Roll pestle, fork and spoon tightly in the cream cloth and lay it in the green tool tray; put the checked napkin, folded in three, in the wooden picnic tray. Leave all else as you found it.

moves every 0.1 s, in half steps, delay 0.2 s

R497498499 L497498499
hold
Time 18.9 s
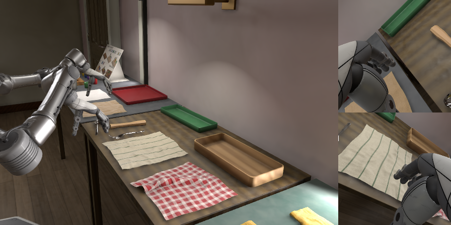C520 R424623530500600500594500535104t509490633i525612635m507613635r489613631e397601439 L405622659500600500406500465104t509510633i525388635m506387635r489387631e315610697

Lr500511501
Lr499545493
Li501500500r499564468
Lr500555443
Lr501527448
hold
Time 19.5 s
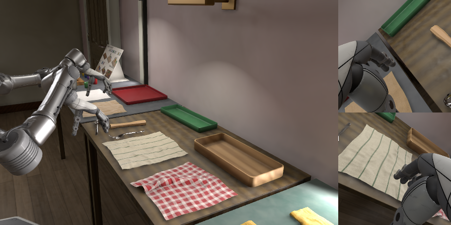C520 R424623530500600500594500535104t509490633i525612635m507613635r489613631e397601439 L405622659500600500406500465104t509510633i525388635m506387635r488443614e315610698

hold
Lr500500498
hold
Rr500489501
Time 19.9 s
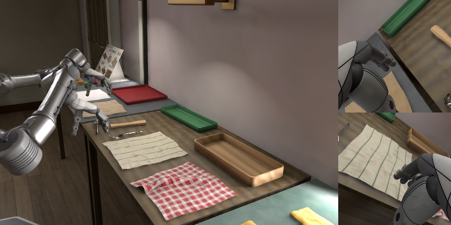C520 R424623530500600500594500535104t509490633i525612635m507613635r489613631e397601439 L405622659500600500406500465104t509510633i526388635m506387635r489457572e315610698

Rr499455493
Ri501500500r499436468
Rr500445443
Rr501474448
hold
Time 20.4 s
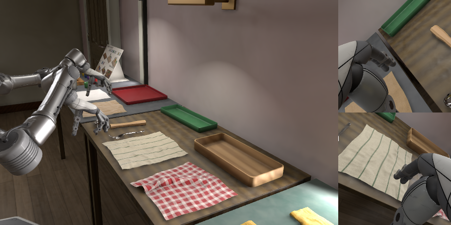C520 R424623530500600500594500535104t509490633i526612635m507613635r488544589e397601439 L405622659500600500406500465104t509510633i526388635m506387635r489457572e315610698

hold
R499498498t500502501i500499500 L499498498t500498501i500501500
R501498494t501506501i500496501m500496500r500500499 L506502491500506500500t501494501i500504501m500504500
R503500486t501509501i500493501m500493500 L514506481500512500500t501491501i500508501m500507500
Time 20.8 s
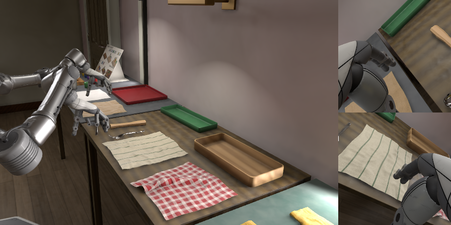C520 R424623530500600500594500535104t509490633i526612635m507613635r489544572e397601439 L405622659500600500406500465104t509510633i526388635m506387635r489457572e315610697

R507500475t502510500i500490500m500490500 L523510467499522498500t502490500i500510500m500510500
R511500466t501507500i500489500m500489500 L533514453501530497500t501493500i500511500m500511500
R514500461i500491499m500489500 L539518447501534497500i500509499m500511500
R513502459t500502499i500491500m500489500 L542520444499536498500t500498499i500509500m500511500
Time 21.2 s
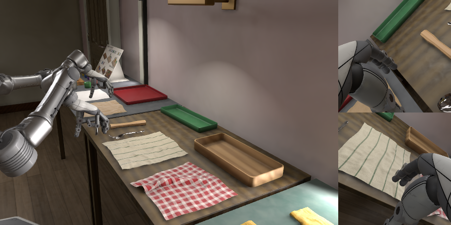C520 R427624524500600500594500535082t511502635i526599636m506601635r489544571e393600434 L411625651500600500401500483082t511498635i526401636m506399635r489457572e320612695

R513502459t501506500i500490500m500489500 L542520442499538498500t501494500i500510500m500511500
R515500458t501509500i500489500m500489500 L542520442499538498500t501491500i500511500m500511500
R515500458t502510500i500489500m500489500 L542518444498538497500t502490500i500511500m500511500
R513500459t502509500i500489500m500489500 L542518444498538497500t502491500i500511500m500511500
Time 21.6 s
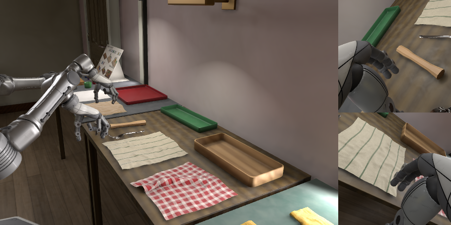C520 R430624516500600500594500535062t512508634i526587636m506587635r489544571e386598427 L421630638501600499401501511062t512492634i526413635m506413635r489457572e329616690

R513500459t502510500i500490500m500489500 L542520444501536497500t502490500i500511500m500512500
R513500459t502510500i500495500m500495500 L542520444501536497500t502490500i500505500m500510500
R513502459t502510500i500496500m500496500 L542518444498538497500t502490500i500505500m500505500
R513500459t500502499i500497499m500498499 L542520444498538497500t502490500i500504500m500503500
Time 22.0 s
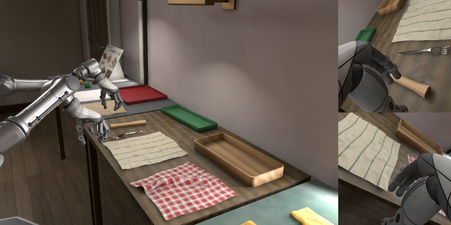C520 R433625508500600500594500535041t513519634i526576636m506576635r489544571e378595420 L429634627501600499406502535040t513481634i526424635m506425635r489457572e338618683

R513500459t501512498i499492499m500492498r500500498e473494482 L542520444499538498500t500497499m500503499
R513500459t500501500i500499500m501500500r501500500 L542518444499536498500t501488497i499509498m500508497r500499497
R513502459t500503501i500502501m500501501r500500501 L542518444498536497500t500499500i500501500m501500500r500499500
R514500461r500500501 L540518446498536497500t500498501
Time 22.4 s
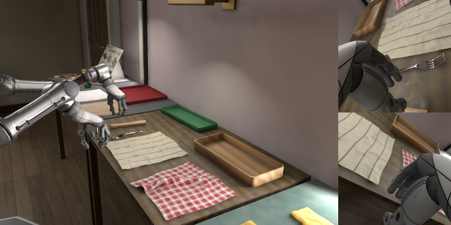C520 R436625499500600500594500535026t515528633i525571635m507571634r489544570e371592416 L439639615501600498420502560026t515473633i525429635m506430634r489457571e348619674

R513498462i500502500 L540518448501536497500t500496500i500501500m500500501r501500500
R509500464 L538516452501534497500t501483495i499508497m499508497r500500497
R508500473 L525512463499524498500t500501500i500499500m500499500r500501500
R505500482 L516506477499516498500r500500501
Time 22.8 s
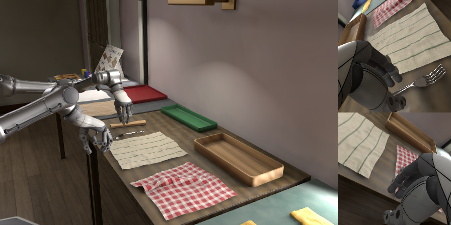C520 R440626490500600500594500535031t515527635i525574635m506574635r489544571e364588413 L448643603502600497439504579016t516465633i525433634m507432634r489456570e358618663

R500498493 L506502491t498510503r500500502
hold
Li500499500
hold
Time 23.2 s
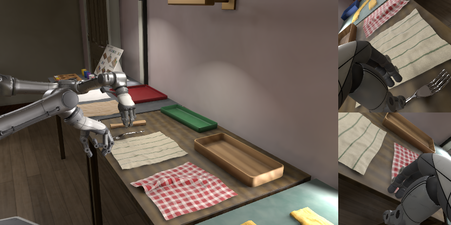C520 R441626488500600500594500535031t515527635i525575635m506574635r489544571e363587412 L450644600502600496445504583025t515470634i526429635m507429635r489456571e360617659

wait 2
R494496499 L497496502
hold
L497496502
R496498501
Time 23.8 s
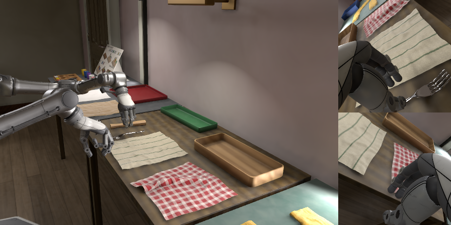C520 R441626488500600500594500535031t515527635i525575635m506574635r489544571e363587412 L450644600502600496445504583026t515470634i525428635m507429635r489456571e360617659

hold
hold
L496510501
L496522501
L496538501500502500500
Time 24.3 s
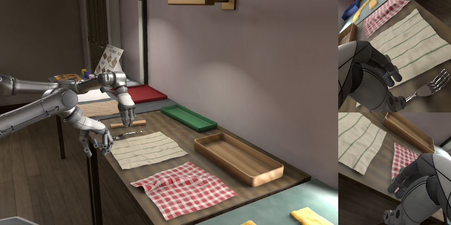C520 R440626488500600500594500535031t515527635i525575635m506574635r489544571e363587412 L450644600502600496445504583026t515470634i525428635m507429635r489456571e360618659

L496546501
L496542501
L497530499
L497516499
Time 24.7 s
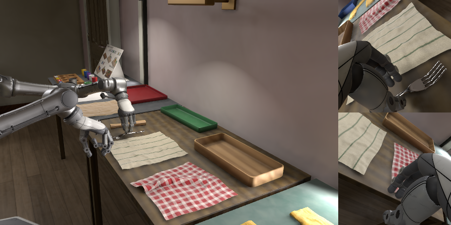C520 R440626488500600500594500535031t515527635i525575635m506574635r489544571e363587412 L450654600502600496445504584026t515470634i525428635m507428635r489456571e359623659

hold
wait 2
L498500501
L498504501
L497508502
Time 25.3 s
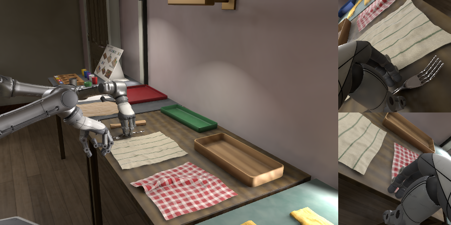C520 R440626488500600500594500535031t515527635i525575635m506574635r489544571e363587412 L450656600502600496445504584026t515470634i525428635m507428635r489456571e359624658

L497510502
L498498501
hold
hold
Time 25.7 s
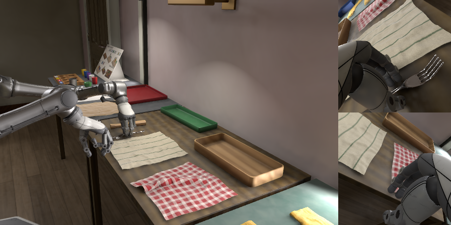C520 R440626488500600500594500535031t515527635i525575635m506574635r489544571e363587412 L450656600502600497445504584025t515469634i525428635m507429635r489456571e359624658

hold
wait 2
Lt500498500i500502500m500502500
Lt501495500i500504500m500504500
Lm500504500
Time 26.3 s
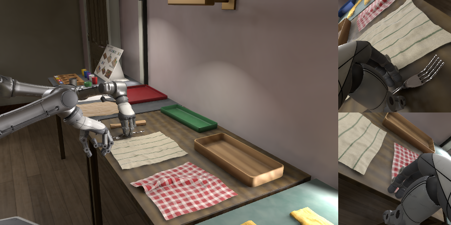C520 R440626488500600500594500535031t515527635i525575635m506574635r489544571e363587412 L450656600502600496445504584024t515470634i525429635m507429635r489456571e359624658

Lt501496500i500504500m500504500
Lt501496500i500504500m500504500
Lt501496500i500504500m500504500
Lt501496500i500505500m500505500
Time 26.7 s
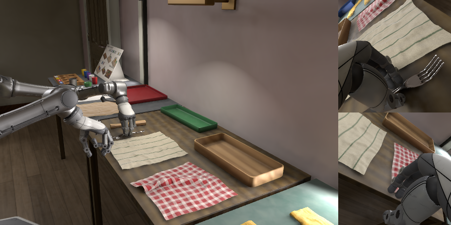C520 R440626488500600500594500535031t515527635i525575635m506574635r489544571e363587412 L450656600502600496445504584013t516464634i526434635m507435635r489456571e359624658

Lt501496500i500505500m500505500
Lt501496500i500505500m500505500
Lt501496500i500505500m500505500
Lt500501500i500500499m500502500
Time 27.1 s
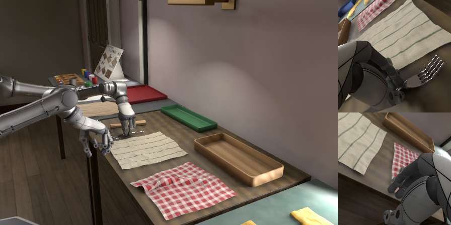C520 R440626488500600500594500535031t515527635i525575635m506574635r489544571e363587412 L450656600502600496445504584005t517461634i526439636m507439635r489456571e359624658

Lt500496499i499502499m500501499
Lt501492497i499503498m499502498r500500497
Lt501491497i499503499
L496494501i500503499m499503498r500500497
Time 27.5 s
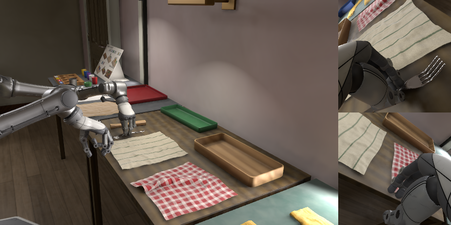C520 R440626488500600500594500535031t515527635i525575635m506574635r489544571e363587412 L450656600502600496445504584004t517460634i525440635m507440635r489456570e359624658

L496484501t500493498r500500497
L497470499t500494498r500500497
L498452501t500494498i499504499r500500497
L498440501t500493498r500499497
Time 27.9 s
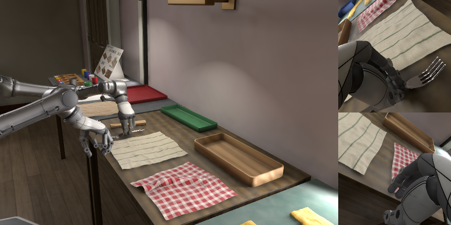C520 R440626488500600500594500535031t515527635i525575635m506574635r489544571e363587412 L450652600502600496445504584004t517460634i526440635m506440635r489456566e359623659

L497440502
L496452501
L496476501t500493498m500503499r500499498
L498492501t500493498
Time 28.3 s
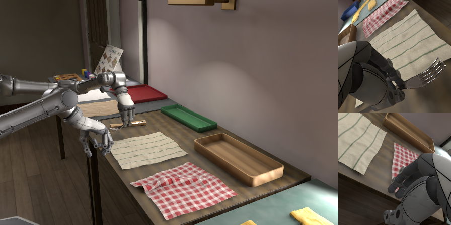C520 R440626488500600500594500535031t515527635i525575635m506574635r489544571e363587412 L450642600502600496445504584003t517460634i526440635m506440635r489455564e360617659

Lt500493498
Lt500493498
L497498499499498498500t500493498
L497498492499494498500t500493498
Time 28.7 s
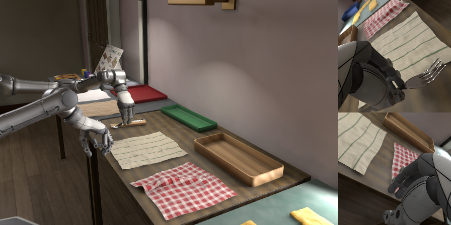C520 R440626488500600500594500535031t515527635i525575635m506574635r489544571e363587412 L450641600502600496445504584004t517460634i526440635m506440635r489455562e361616659

L499498484500486500500t500493498
L499500474500476500500t500493498
L502500467502470499500t500493498
L503500462502466499500t499493498
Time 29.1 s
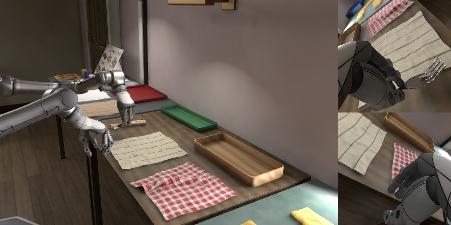C520 R440626488500600500594500535031t515527635i525575635m506574635r489544571e363587412 L450641596503600497435504575004t517460634i526440635m506440635r489455562e360617659

L500500458500464500500t499493498
L500500458499464498500t499493498
L502500460499464498500t499493498
L502500460499464498500t499493498
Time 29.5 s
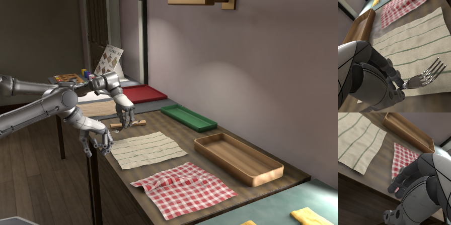C520 R440626488500600500594500535031t515527635i525575635m506574635r489544571e363587412 L451642587504600498417504556004t517460634i526440635m506440635r489455562e362620655

L500500458499464498500t499493498
L500500458500464500500t499493498
L502500460502464499500t499493498
L503500459502464499500t499493498
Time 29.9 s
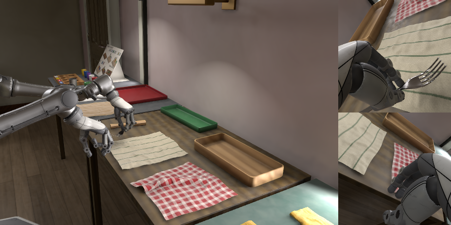C520 R440626488500600500594500535031t515527635i525575635m506574635r489544571e363587412 L452642579504600498406505534004t517460634i526440635m506440635r489455562e365622647

L502500460500466500500t499493498e521496449
L502500460500464500500t499493498e520494448
L502500460499464498500t499493498
L500500458499464498500t499493498
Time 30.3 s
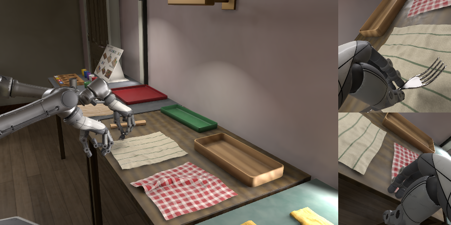C520 R440626488500600500594500535031t515527635i525575635m506574635r489544571e363587412 L453643569505600499400505504004t517460634i526440635m506440635r489455562e369622637

L500500458502464499500t499493498
L500500458502466499500t499493498e518486434
L500500458500466500500t498493498e519472436
L502500460500464500500t498493498e517462437
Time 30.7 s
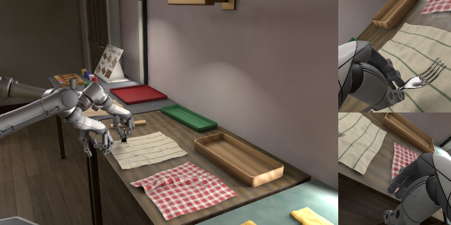C520 R440626488500600500594500535031t515527635i525575635m506574635r489544571e363587412 L454643561505600501402505481004t517460634i526440635m506440635r489455562e373621624

L503502462500466500500t498493498e514460439
L502510467500470500500t498493498e510468444
L500520476502476499500t498493498
L500532486502486499500t498493498
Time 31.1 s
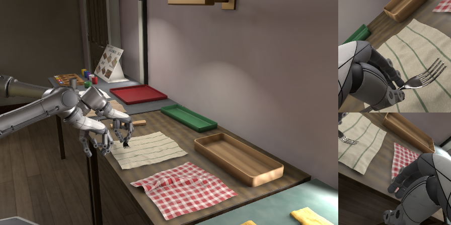C520 R440626488500600500594500535031t515527635i525575635m506574635r489544571e363587412 L455645552504600502411505455004t517460634i526440635m506440635r489455562e376613612

L498538494t498493498e498506489
L497534499t498493498e500500500
L497524502499500498500t498493498e501500502
L497514502t498493498
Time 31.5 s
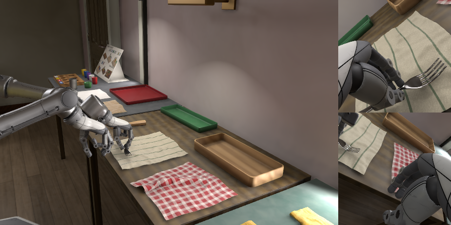C520 R440626488500600500594500535031t515527635i525575635m506574635r489544571e363587412 L455653551504600503413505452004t517460634i526440635m506440635r489455562e376614608

L498508501t499496499i500502500m500502500
Lt500499500i500501500m500501500
Lt500501500i500499500m500499500
hold
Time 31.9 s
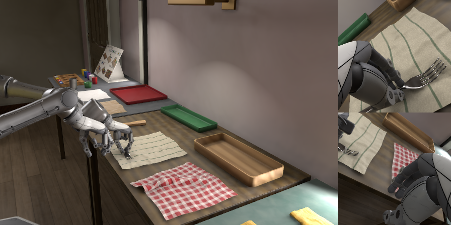C520 R440626488500600500594500535031t515527635i525575635m506574635r489544571e363587412 L455655551505600502413505452004t517461635i526440636m507440636r489455562e376615609

Lt500501500i500498500m500499500
Lm500498500
Lt499504500i500496500m500496500
Lt500503500i500496500m500496500r500501503
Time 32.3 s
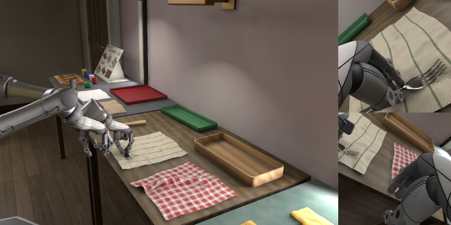C520 R440626488500600500594500535031t515527635i525575635m506574635r489544571e363587412 L455655551505600502413505452008t516462635i526438636m507438635r489455562e376615609

Lm500497500r500501506
Li500498500r500502507
Lm500499500r500501506
hold
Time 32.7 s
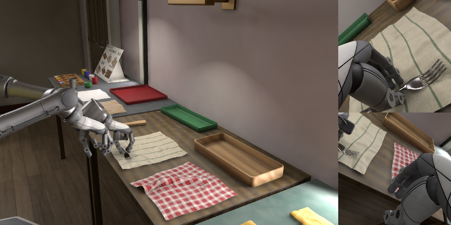C520 R440626488500600500594500535031t515527635i525575635m506574635r489544571e363587412 L455655551505600502413505452014t516465635i526434636m507434635r489456568e376615609

Lr500500502
hold
Lr500500501
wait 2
L496486501
L495472503
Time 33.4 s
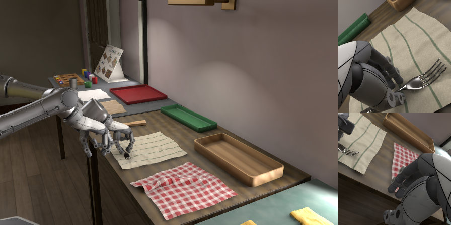C520 R440626488500600500594500535031t515527635i525575635m506574635r489544571e363587412 L455655551505600502413505452014t516465635i526434636m507434635r489457571e376615609

L491460511
L484454523500502500500t500501500i500499500m500499500e504474527
L469460543500506500500t499505500i500496500m500495500e501460565
L455474568500510500500t499506500i500494500m500494500e494452601
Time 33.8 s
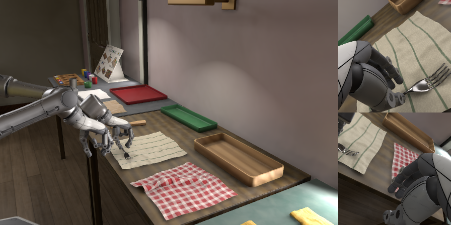C520 R440626488500600500594500535031t515527635i525575635m506574635r489544571e363587412 L453647554505600502412506453015t516465635i526434636m507433635r489457571e376611612

L444488585498510501500e485468612
L439492591499510503500m500498500e472492614
L438496594499512503500e464506610
L437498595499512503500e456510608
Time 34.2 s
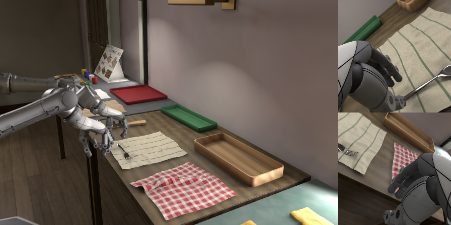C520 R440626488500600500594500535031t515527635i525575635m506574635r489544571e363587412 L441644572506600502409506460026t515471635i526428636m507428635r489457571e373605636

L437496595501512502500e450508603
L437496595501512502500e443504600
L438498594499512503500e434502599
L438498594499512503500
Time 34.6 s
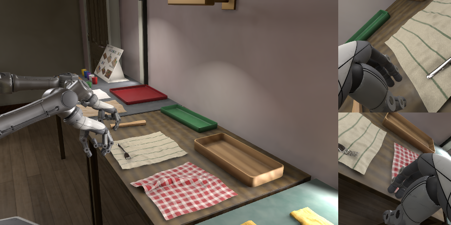C520 R440626488500600500594500535031t515527635i525575635m506574635r489544571e363587412 L428644592506600501405506468026t515471635i526428636m507428635r489457571e362606660

L437496595501512502500
L437496592501512502500
L440498590501510502500e413508575
L445498582499510503500
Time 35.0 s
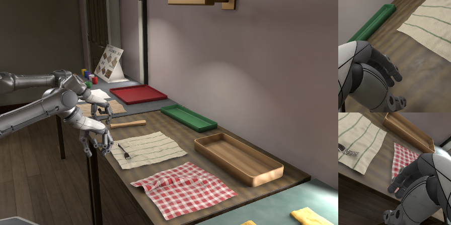C520 R440626488500600500594500535031t515527635i525575635m506574635r489544571e363587412 L416643612506600501403506477026t515471635i526428636m507428635r489457571e345607680

L457498564499508503500
L471498542500504500500
L485500520500502500500
hold
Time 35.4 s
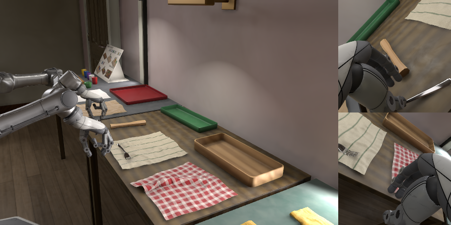C520 R440626488500600500594500535031t515527635i525575635m506574635r489544571e363587412 L408643623505600501402505481026t515471635i526428636m507428635r489457571e329607691

L498498501
hold
L498500501
L498510501
L498520501
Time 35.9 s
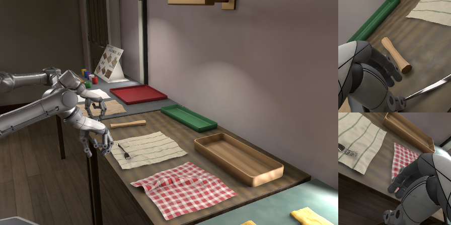C520 R440626488500600500594500535031t515527635i525575635m506574635r489544571e363587412 L408643624505600501402505482026t515471635i526428636m507428635r489457571e328607692

L498532501
L498540501501502502500
L497540499
L496532501
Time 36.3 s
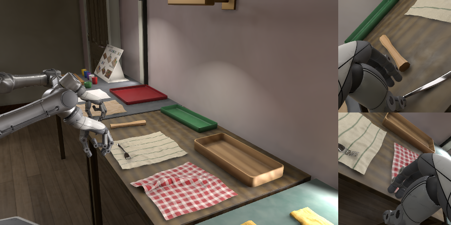C520 R440626488500600500594500535031t515527635i525575635m506574635r489544571e363587412 L408650624504600501402504482026t515471635i526428636m507428635r489457571e328611691

L497520502
L498512501
hold
hold
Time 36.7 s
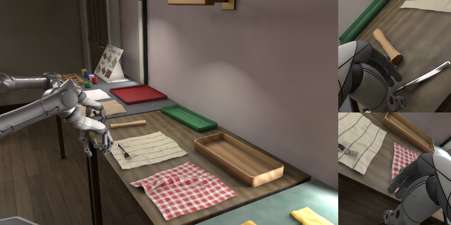C520 R440626488500600500594500535031t515527635i525575635m506574635r489544571e363587412 L408655624504600501402504482026t515471635i526428636m507428635r489457571e327615691

Lt501496500i500502500m500502500
L497498502t501493500i500505500m500505500
Li500505500
Lt501494500i500506500m500505500
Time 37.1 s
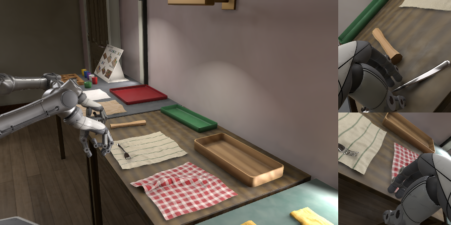C520 R440626488500600500594500535031t515527635i525575635m506574635r489544571e363587412 L408655624504600501402504482022t516468635i526430636m507430635r489457571e327615691

Lt501495500i500506500m500505500
Lt501495500i500506500m500505500
Lt501495500i500506500m500505500
Lt501495500i500506500m500505500
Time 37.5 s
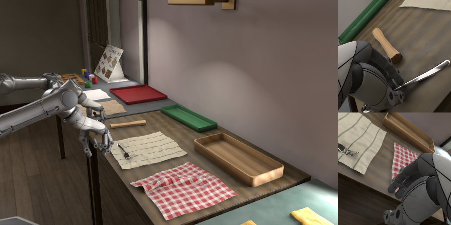C520 R440626488500600500594500535031t515527635i525575635m506574635r489544571e363587412 L408655624504600501402504482008t517461635i526437636m507436635r489457571e327615691

Lt500499500i500502500m500505500
Lm500503499
Lt501493498i499504499r500500499
Lt501489496i499505498r500500497
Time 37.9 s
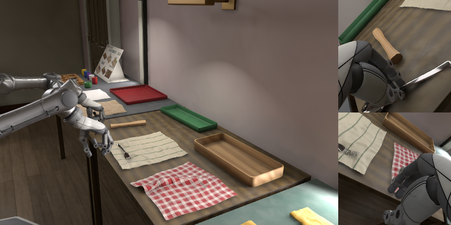C520 R440626488500600500594500535031t515527635i525575635m506574635r489544571e363587412 L408655624504600501402504482004t517460635i526440636m507441636r489457571e327615691

L497498499t501490497
L497488499t501491497i499506498m500503498r500500497
L498472501t501492498m500504498r500500497
L498450501t501492498r500500497e507466503
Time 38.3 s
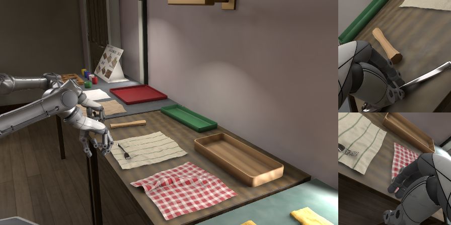C520 R440626488500600500594500535031t515527635i525575635m506574635r489544571e363587412 L408654624504600501402504482002t517458635i526440636m507439636r489456568e327615691

L498432501e506450505
L497428499i499505498r500499497
L497438499
L498464501
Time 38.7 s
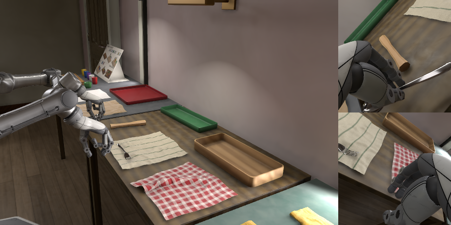C520 R440626488500600500594500535031t515527635i525575635m506574635r489544571e363587412 L408640624504600501402504482002t517459635i527441636m507440635r489456564e329606692

L498488501
hold
hold
hold
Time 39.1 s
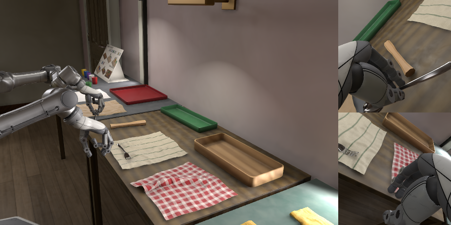C520 R440626488500600500594500535031t515527635i525575635m506574635r489544571e363587412 L408638624504600501402504482002t517459635i527441636m507440635r489455563e329603691

L506498488500498500500
L519500475499496498500
L536502453500492500500
L549504437500488500500
